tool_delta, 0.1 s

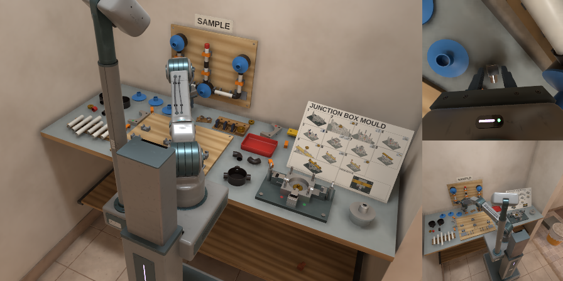R -88 987 1674, 9 95 30, 91 -20 37, 39. Base. Camera 1868, 2 58 81, 100 -4 0

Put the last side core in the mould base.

R500500506 B500500500
